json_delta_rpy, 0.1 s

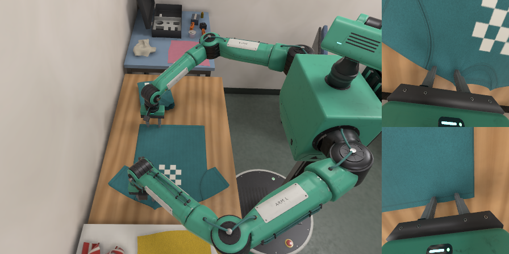R 695 -202 15, 0 0 -100, 100 0 0, 46. L 691 192 14, 0 0 -100, -100 1 0, 45. Base. Camera 566 645 999, -5 -65 -76, -100 1 5

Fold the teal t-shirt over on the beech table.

{"right": {"grip": 0.35}, "left": {"grip": 0.38}}
